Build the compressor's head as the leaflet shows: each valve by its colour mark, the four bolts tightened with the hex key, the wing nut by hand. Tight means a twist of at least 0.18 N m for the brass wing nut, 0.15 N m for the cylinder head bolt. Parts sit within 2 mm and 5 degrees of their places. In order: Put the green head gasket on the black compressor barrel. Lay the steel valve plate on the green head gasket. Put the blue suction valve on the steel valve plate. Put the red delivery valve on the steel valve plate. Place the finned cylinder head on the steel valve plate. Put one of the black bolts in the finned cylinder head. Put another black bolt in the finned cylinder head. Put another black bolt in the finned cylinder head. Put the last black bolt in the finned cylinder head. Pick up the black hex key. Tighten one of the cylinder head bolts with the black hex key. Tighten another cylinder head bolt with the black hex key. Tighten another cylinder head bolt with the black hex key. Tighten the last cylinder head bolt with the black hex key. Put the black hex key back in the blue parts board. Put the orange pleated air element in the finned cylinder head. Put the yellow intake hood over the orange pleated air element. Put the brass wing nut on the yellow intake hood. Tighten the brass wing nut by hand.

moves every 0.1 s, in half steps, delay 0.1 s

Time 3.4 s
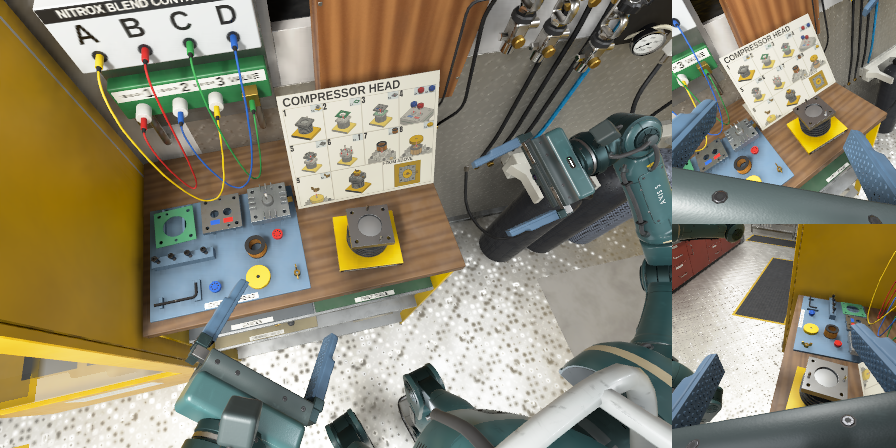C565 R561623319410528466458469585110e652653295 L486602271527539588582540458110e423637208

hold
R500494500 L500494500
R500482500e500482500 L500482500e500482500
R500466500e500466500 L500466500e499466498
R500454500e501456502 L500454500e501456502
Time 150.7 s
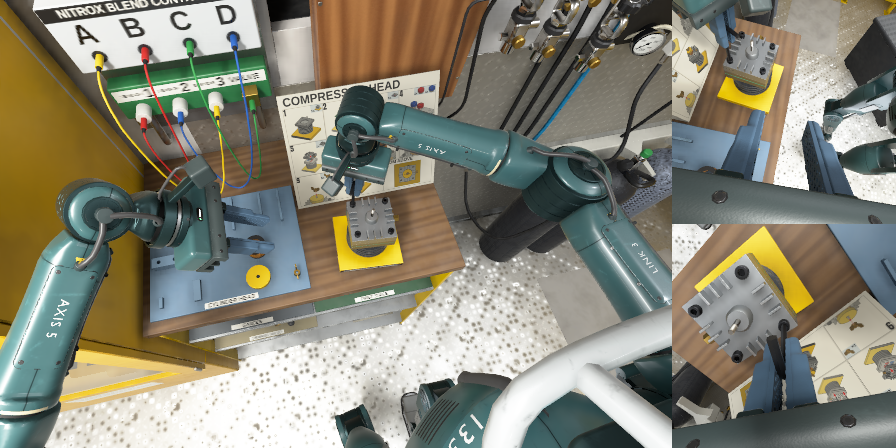C565 R509654340500600501407500536005e579605315 L474620303569570518524501403034e417607225

R500502500500600500500
R500502500500602500500
R500502500500602500500
R500502500500602500500
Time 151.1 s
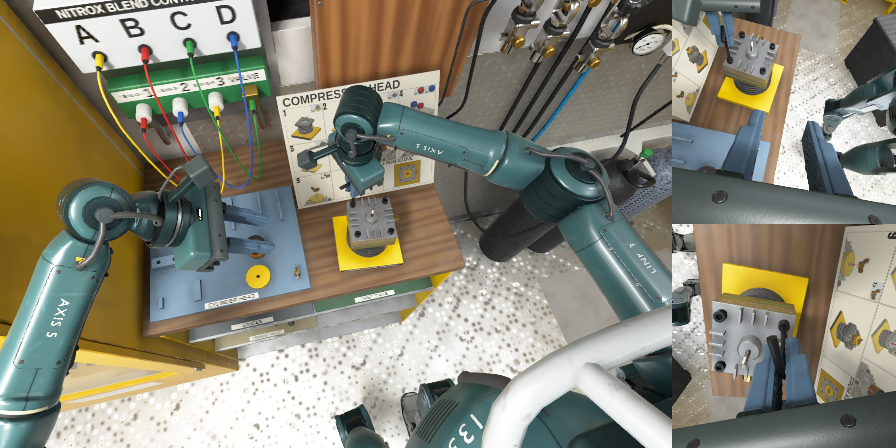C565 R509654340501600501458500591005e579606314 L474620303569570518524501403034e417607225

R501502502500600500500
R501502502499600498500
R500502500499602498500
R500502500500602500500
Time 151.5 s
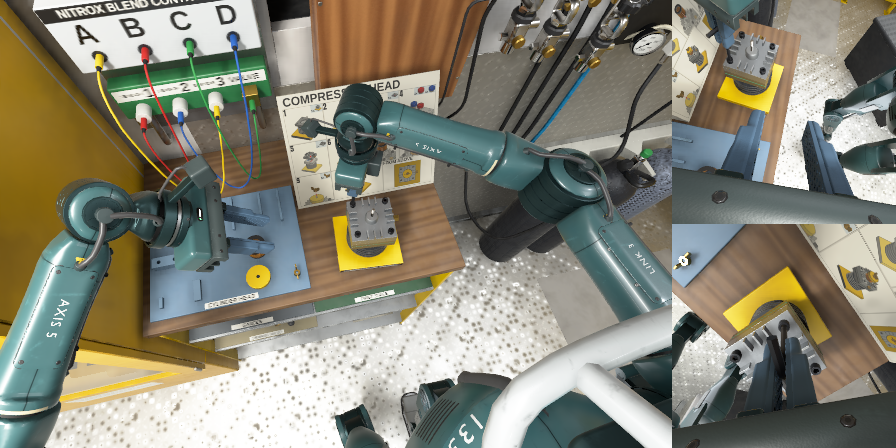C565 R509654340501600499533500594005e578606314 L474620303569570518524501403034e417607225

R500502500500600500500
R501500502500600500500e500510500 Le498500501
R500500500500600500500
R500500500500600500500
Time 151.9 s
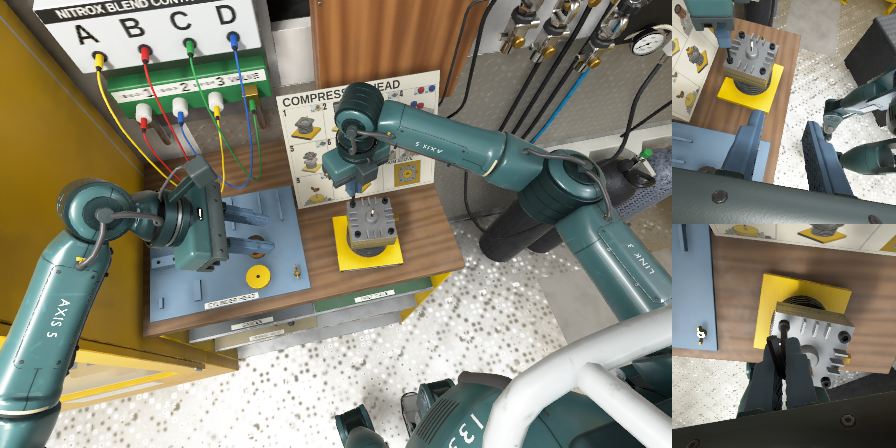C565 R509654341500600499590500544005e578607314 L474620303569570518524501403034e417607225

R500500500500602500500
R500500500500602500500
R500500500500600500500
R500500500500600500500
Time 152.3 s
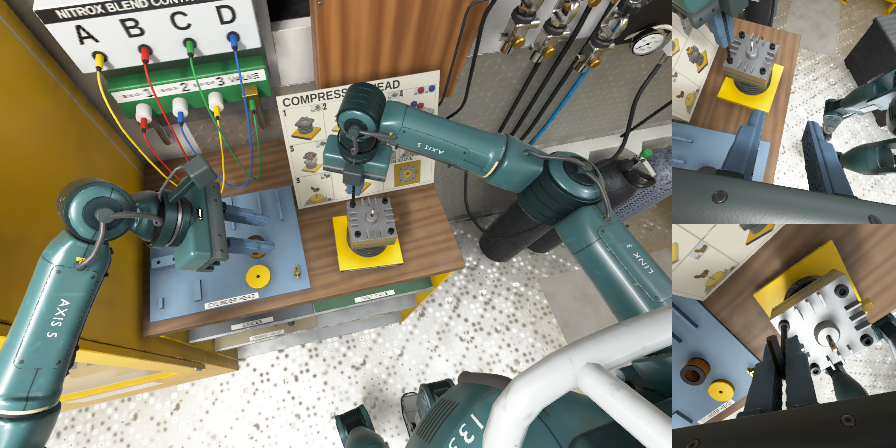C565 R509654340500600499595500468005e579608315 L474620303569570518524501403034e417607225

R500500500500600500500
R500500500500600500500
R500500500500594500500
R500500500500560500500
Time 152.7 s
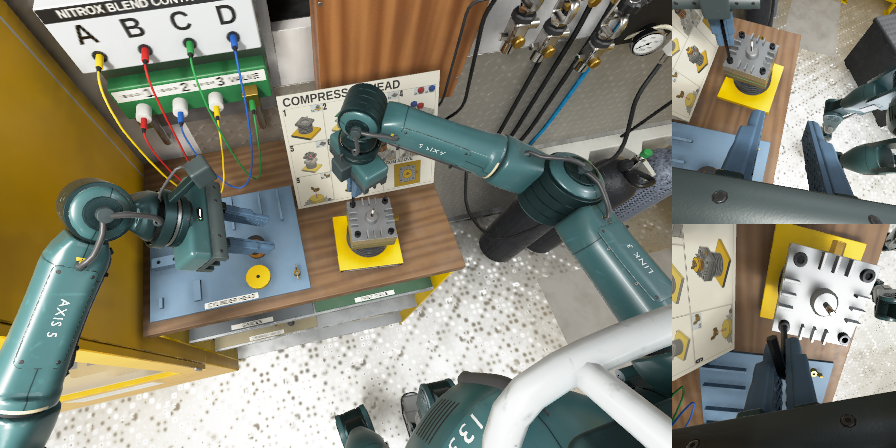C565 R509654340499600499546500411005e580609315 L474620303569570518524501403034e417607225

hold
hold
hold
R500494500
